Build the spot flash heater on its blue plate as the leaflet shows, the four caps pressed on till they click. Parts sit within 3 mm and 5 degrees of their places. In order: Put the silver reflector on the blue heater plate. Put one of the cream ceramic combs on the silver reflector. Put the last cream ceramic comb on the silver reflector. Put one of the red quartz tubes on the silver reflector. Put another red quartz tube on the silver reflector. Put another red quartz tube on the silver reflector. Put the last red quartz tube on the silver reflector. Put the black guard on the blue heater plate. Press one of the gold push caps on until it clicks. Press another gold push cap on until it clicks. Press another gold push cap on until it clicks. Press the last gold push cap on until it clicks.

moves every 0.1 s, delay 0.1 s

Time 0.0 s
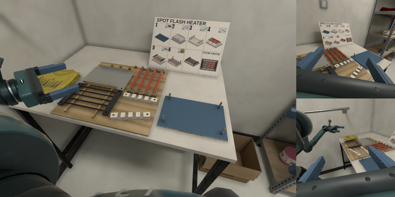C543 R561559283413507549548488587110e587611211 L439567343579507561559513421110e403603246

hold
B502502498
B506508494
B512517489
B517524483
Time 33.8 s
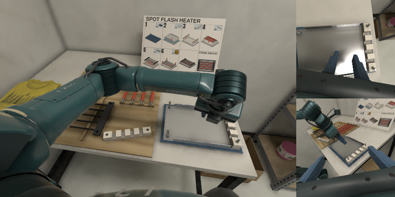C543 R594573294430531564567500574110e601602209 L545601329520590538586502450035e464559330

L452502495499519501500
L453502495499519501500
L453501495499519501500
L452501495499518501500
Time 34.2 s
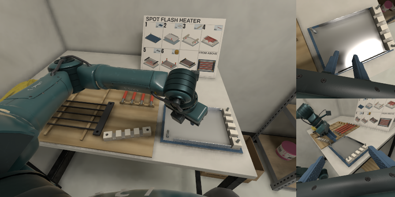C543 R594573294430531564567500574110e601602209 L525601327529591530569502428035e438559330

L452501495500518501500
L453501495500518501500
L453501495499519501500
L453501495499519501500
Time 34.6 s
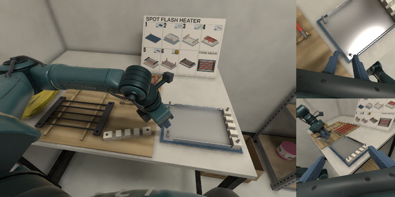C543 R594573294430531564567500574110e601602209 L505601324535591520548501412035e412555322

L452500495500518501500
L453501494500518501500
L456504495500517501500
L465508497500514501500
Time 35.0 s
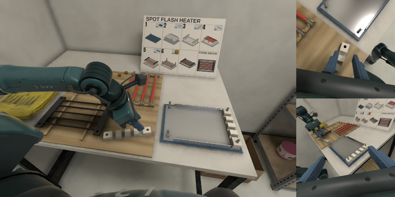C543 R594572294430531564567500574110e602602209 L485602322539592510523500403035e391548306

L480514498500508501500
L492515499499503501500
L498509500499501501500
hold
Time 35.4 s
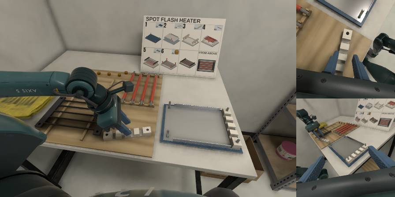C543 R594573294430531564567500574110e601602209 L480607321538592506516500401035e387547301

L500500500
hold
L500502501
L499508503
L499513503
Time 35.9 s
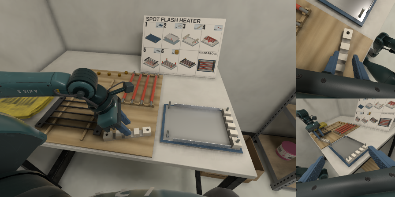C543 R594573294430531564567500574110e601602209 L480608322538592506516500401035e387547301

L499514502
L500514501
L500514500
L500511500
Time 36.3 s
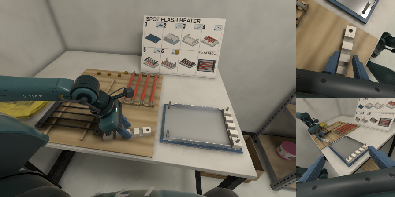C543 R594573294430531564567500574110e601602209 L479614322538592506516500401035e387549302

hold
L500501500
L500500500500500499466
hold
